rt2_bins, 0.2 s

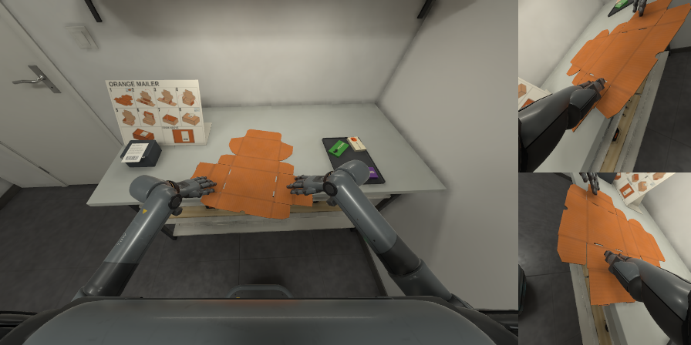R 458 -202 845, -12 -12 -99, 69 70 -17, 21, tips 58 103 74, 33 143 97, 6 138 115, -22 144 97. L 454 248 836, -4 6 -100, -85 52 7, 25, tips 58 -103 74, 33 -143 96, 6 -146 107, -22 -145 97. Base. Head 0 52. Camera 125 0 1444, 62 0 -79, 0 -100 0

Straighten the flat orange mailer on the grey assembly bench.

0 118 133 129 129 127 115 185 128 128 128 128 128 128 128 136 121 128 128 128 142 139 131 131 132 101 181 128 128 128 128 128 128 128 126 127 128 128 128 128 128 128 128 128
